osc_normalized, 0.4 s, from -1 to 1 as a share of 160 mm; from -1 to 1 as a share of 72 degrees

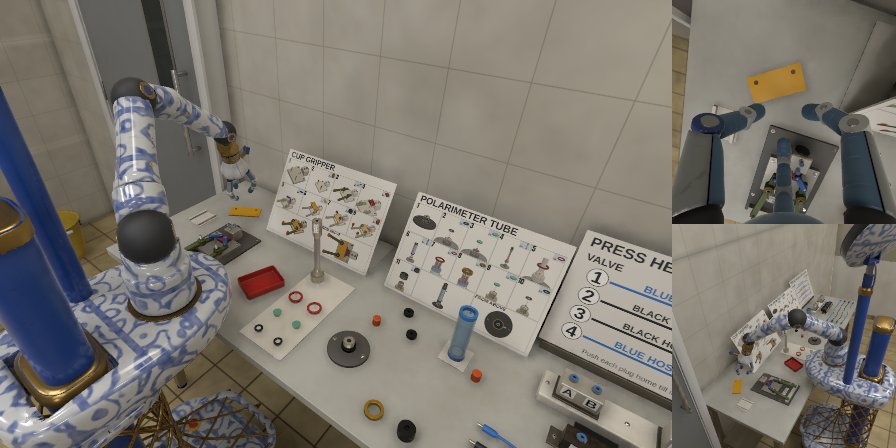R 544 305 926, 23 13 -96, -19 -96 -18, 48, tips 0 -33 146, 27 16 147, -27 16 147. Base. Camera -227 -695 1631, 66 49 -57, 61 -79 2

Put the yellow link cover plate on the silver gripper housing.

[0.108, 0.123, -0.275, 0.003, 0.134, -0.384, -0.06, 0.000, -0.034, 0.000, 0.034, 0.017, 0.001, -0.027, 0.018, 0.000, -0.002, -0.001, 0.000]
